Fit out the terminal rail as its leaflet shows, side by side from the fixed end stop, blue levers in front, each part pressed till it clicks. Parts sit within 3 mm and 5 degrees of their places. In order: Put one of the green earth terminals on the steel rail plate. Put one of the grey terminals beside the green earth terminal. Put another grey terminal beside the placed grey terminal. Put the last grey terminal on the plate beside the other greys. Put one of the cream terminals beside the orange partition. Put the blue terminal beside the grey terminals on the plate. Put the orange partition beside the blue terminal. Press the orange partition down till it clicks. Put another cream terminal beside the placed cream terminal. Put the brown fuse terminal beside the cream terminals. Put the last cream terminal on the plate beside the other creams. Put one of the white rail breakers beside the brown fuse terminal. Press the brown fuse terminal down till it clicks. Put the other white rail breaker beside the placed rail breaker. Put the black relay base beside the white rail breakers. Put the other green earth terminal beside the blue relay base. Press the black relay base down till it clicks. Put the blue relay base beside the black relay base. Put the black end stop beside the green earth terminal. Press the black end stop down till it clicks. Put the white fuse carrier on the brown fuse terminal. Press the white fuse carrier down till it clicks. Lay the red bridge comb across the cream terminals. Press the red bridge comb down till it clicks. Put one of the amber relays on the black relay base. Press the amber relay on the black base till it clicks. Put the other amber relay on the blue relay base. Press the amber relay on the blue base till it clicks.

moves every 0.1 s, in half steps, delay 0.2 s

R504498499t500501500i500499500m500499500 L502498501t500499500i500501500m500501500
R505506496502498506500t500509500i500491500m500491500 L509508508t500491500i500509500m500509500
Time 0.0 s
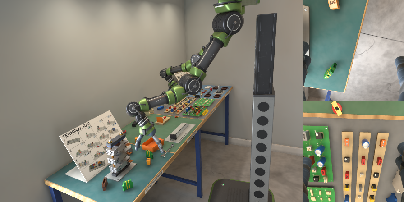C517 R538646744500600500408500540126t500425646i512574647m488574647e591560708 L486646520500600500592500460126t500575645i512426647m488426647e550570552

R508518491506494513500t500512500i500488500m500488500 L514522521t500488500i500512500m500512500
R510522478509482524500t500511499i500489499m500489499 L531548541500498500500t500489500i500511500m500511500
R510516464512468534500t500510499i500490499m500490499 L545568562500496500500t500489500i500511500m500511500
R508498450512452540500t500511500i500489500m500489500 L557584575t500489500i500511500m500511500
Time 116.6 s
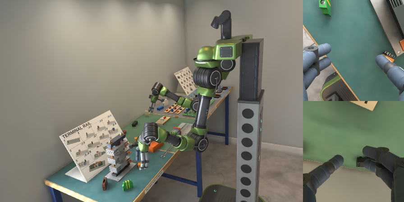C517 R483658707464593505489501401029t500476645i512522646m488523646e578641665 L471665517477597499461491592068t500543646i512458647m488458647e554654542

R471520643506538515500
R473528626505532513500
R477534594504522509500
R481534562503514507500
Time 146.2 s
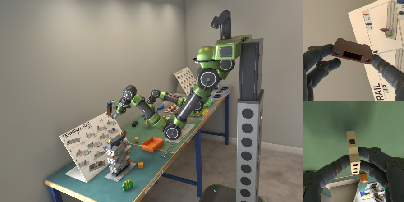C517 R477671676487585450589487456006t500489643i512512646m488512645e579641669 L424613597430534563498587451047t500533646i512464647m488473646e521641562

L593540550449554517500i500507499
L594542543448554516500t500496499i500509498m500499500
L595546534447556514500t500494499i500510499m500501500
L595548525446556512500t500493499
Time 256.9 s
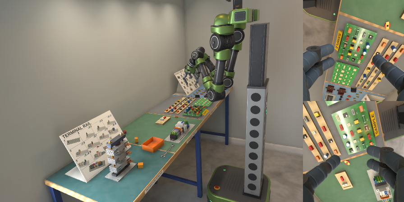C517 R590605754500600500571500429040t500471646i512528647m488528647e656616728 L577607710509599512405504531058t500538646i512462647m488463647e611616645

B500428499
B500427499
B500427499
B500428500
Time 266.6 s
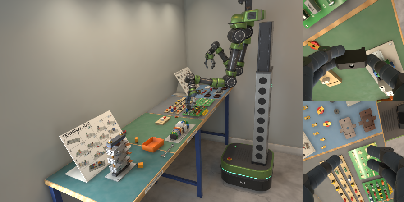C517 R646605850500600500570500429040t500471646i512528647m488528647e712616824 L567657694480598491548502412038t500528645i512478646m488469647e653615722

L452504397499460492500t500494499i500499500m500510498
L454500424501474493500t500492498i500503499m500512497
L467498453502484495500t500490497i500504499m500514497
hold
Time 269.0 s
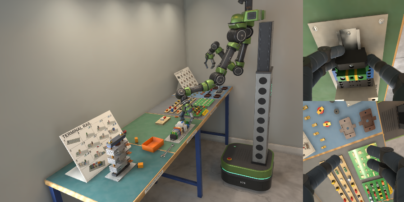C517 R646605850500600500570500429040t500471646i512528647m488528647e712616824 L555678668490598486574498433037t500528645i512479645m488468646e629605712

Lt500503500i500497500m500498500
Lt500504500i500495500m500496500
Lt500507500i500490501m500494500
Li500490501
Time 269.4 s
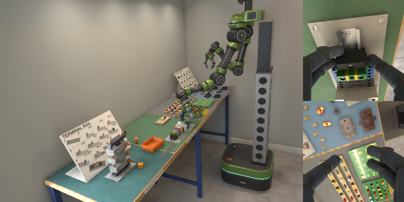C517 R646605850500600500570500429040t500471646i512528647m488528647e712616824 L555678668490598486574498433043t500531645i512476645m488466647e629605712

Lm500499500
Li500496501m500503500
L503494503
L500480504
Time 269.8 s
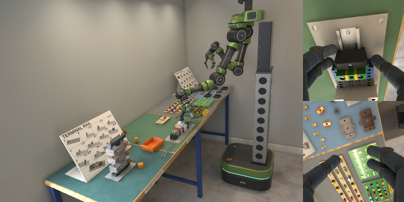C517 R646605850500600500570500429040t500471646i512528647m488528647e712616824 L555678668490598486574498433055t500536645i512466646m488462647e629605712

L496464506i500499500
L484458513
L474464522499500498500i500501500
L465480526499498498500t500495500i500504500m500504500
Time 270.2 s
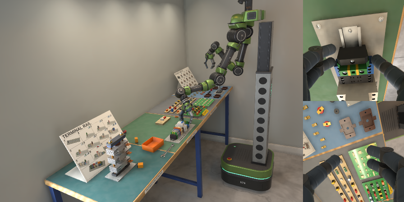C517 R646605850500600500570500429040t500471646i512528647m488528647e712616824 L555675669490598486574498433054t500536645i512465647m488465647e630606712

L464494528t500500501i500502500m500502500
L472506521t500493499i500504499m500504499
L481518512498500501500t500489498i500504499m500504499
L491526508t500484498i500504499m500505499
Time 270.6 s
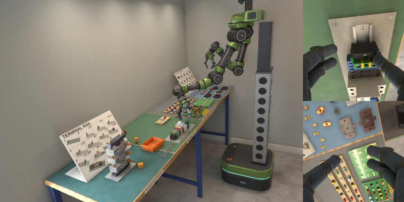C517 R646605850500600500570500429040t500471646i512528647m488528647e712616824 L550672673492598485575496434058t500543646i512468646m488467646e624602713

L494532507501502502500i500503500
L497534503t500487499i500503500m500503500
L503540503t500499501i500496501m500496501
L504540505t500499502i500495501
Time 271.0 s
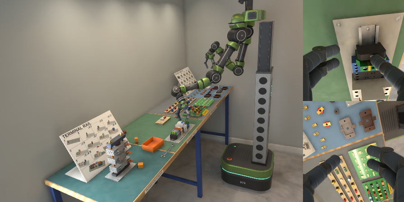C517 R646605850500600500570500429040t500471646i512528647m488528647e712616824 L548674674492598483575495434046t500535644i512472646m488471646e621601713

L506540504t500498502
hold
Lt500496502
Lt500495502
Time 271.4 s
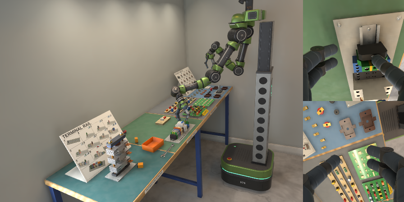C517 R647605851500600500570500429040t500471646i512528647m488528647e712616824 L548674674493598481575492434052t500537644i512468647m488468647e620600713

Lt500494502
R488506498 L506524499
R474520505502500499500 L503500497t500493502
R451544517502502499500 L501482497t500493502
R426570530504502498500 L501468497
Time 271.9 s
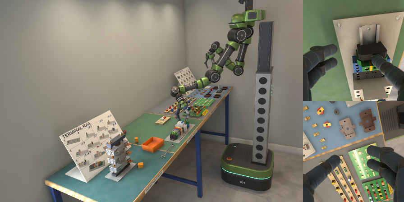C517 R647606851500600500570500429040t500471646i512528647m488528647e712616824 L548674674493598481575492434052t500537645i512467647m488467647e620600713

R412598539504502500500 L504456514507508506500t500491499i500508500m500508500
R408618544 L516446543505522507500t500491499i500512500m500512500
R410632545503502501500 L522450578507540506500t500492499i500512500m500511500
R415640541 L525460605510552504500t500493498i500503499m500502499
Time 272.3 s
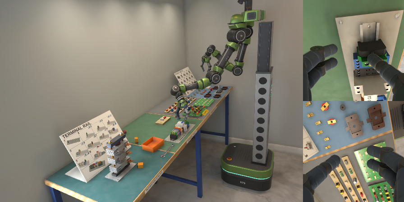C517 R633618855501600502570500428040t500471646i512528647m488528647e711616825 L547669675491598485573496432040t500528646i512471647m488471647e625603714

R420648536 L520472618512560502500t500482494i500510497m500510497
R424654530500498504500 L515482622512564497500t500495498i500504499m500504499
R433650526498498505500 L515488622509568496500t500491497i500509498m500509498
R442640522 L519490620509570496500t500508503i500497502m500498502
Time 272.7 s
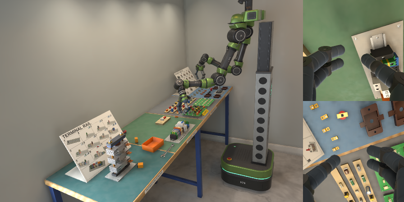C517 R620638861502600502569500428040t500471646i512528647m488528647e708615826 L550663689486599492554501416021t500517644i512480646m488479646e634609720

R451612519497498503500 L522490619509570496500
R459580515 L525490615507570495500
R469546513 L527490615505570496500
R482522508499500503500 L531492613502572495500m500499500
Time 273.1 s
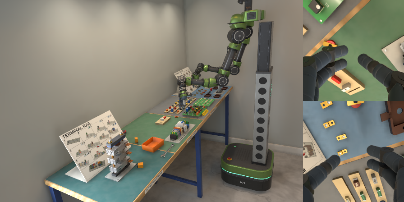C517 R608664865501600500570500429040t500471646i512528647m488528647e702613828 L553661712488599504513506401020t500519645i512481647m488482646e645613726

L532492610502574495500
L535492607500574496500
L536492604500576496500
L536492604498576496500
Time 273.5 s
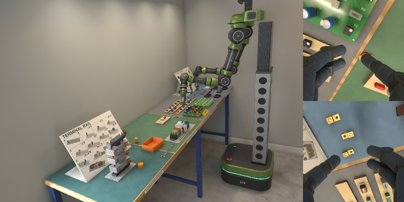C517 R605668867500600500570500429040t500471646i512528647m488528647e700612829 L558660731494599509471507405023t500520645i512480647m488481647e651615729

L535494602497576499500
L535494602494576501500
L534494601494578502500
L532492601493578503500
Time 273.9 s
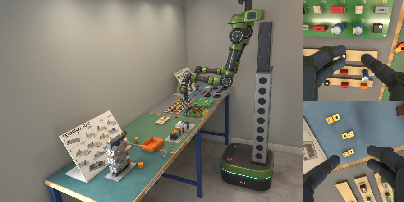C517 R605668867500600500570500429040t500471646i512528647m488528647e700612829 L563659749500600508433506426023t500520645i512480647m488480647e657616731

L524492598493574503500
L516494593492566506500
L503496579493554505500
L491496560497538503500
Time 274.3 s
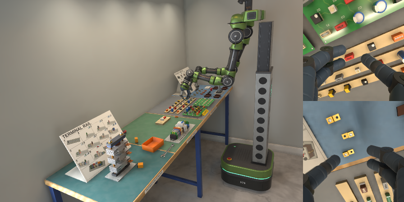C517 R605668867500600500570500429040t500471646i512528647m488528647e700612829 L567658764502600504410503457023t500520645i512480647m488480647e659616732

L486494539499522503500
L489496520
hold
hold
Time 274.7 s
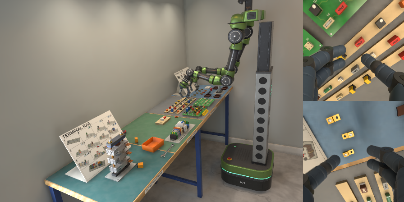C517 R605668867500600500570500429040t500471646i512528647m488528647e700612829 L566657776500600500401500483023t500520645i512480647m488480647e657615735

hold
hold
B500503500
B500508500
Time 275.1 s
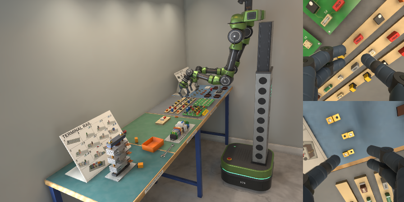C517 R605668867500600500570500429040t500471646i512528647m488528647e700612829 L566657776500600500401500483023t500520645i512480647m488480647e657615735

B500514500
B500520500
B500526500
B500532501
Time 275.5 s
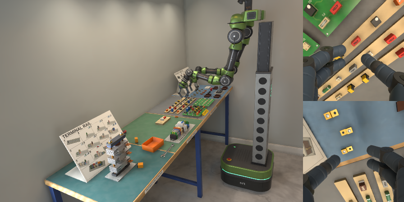C517 R603668863500600499570500429040t500471646i512528647m488528647e698612824 L564657772499600500401499483023t500520645i512480647m488480647e654615730

B500537501
B500541501
B500546500
B500551500
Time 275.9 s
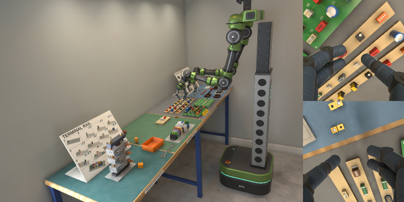C517 R595668850500600500570500429040t500471646i512528647m488528647e690612812 L556657759500600500401500483023t500520645i512480647m488480647e647615717

B500555500
B500559501
B500562501
B500565501
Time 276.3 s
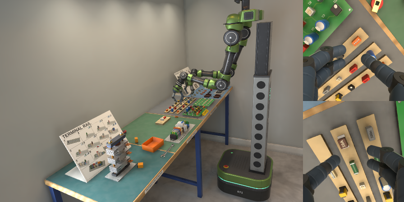C517 R583668830500600500570500429040t500471646i512528647m488528647e679612792 L545657739499600500401499483023t500520645i512480647m488480647e635615698

B500568501
B500571501
B500572500
B500573500
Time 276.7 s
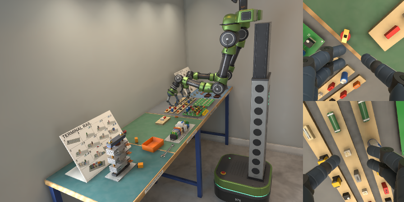C517 R571668809500600500570500429040t500471646i512528647m488528647e668612774 L532657718500600500402500483023t500520645i512480647m488480647e625615680

B500574501
L502498499 B500575501
B500574501
B500574501
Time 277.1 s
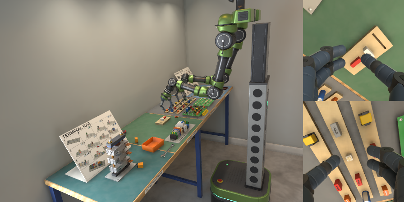C517 R555668782500600500571500429040t500471646i512528647m488528647e653612748 L517657691500600500402500483023t500520645i512480647m488480647e610615654

B500573501
B500572501
B500569501
B500566501
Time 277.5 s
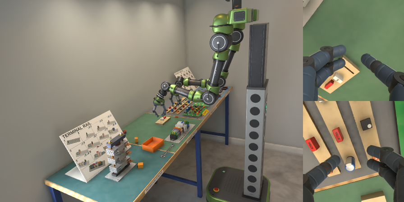C517 R540668755500600500571500429040t500471646i512528647m488528647e637612721 L501657664500600500402500482023t500520645i512480647m488480647e595615627

B500564500
B500561500
B500557500
B500553501
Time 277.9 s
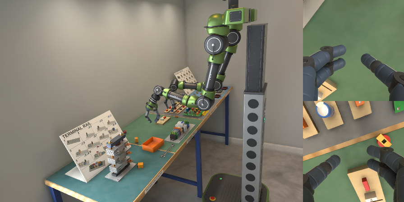C517 R524668728500600500571500429040t500471646i512528647m488528647e620612691 L486657637500600500402500482023t500520645i512480647m488480647e578615597

B500549501
B500544501
B499538500
B499533500
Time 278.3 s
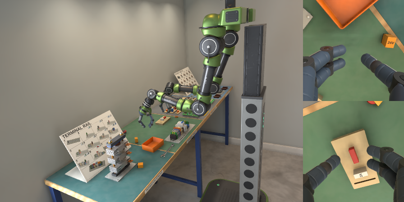C517 R514668710500600500571500430040t500471646i512528647m488528647e610612673 L476657618500600500402500482023t500520645i512480647m488480647e567615579

B500528500
B501523501
B500517500
B500511500
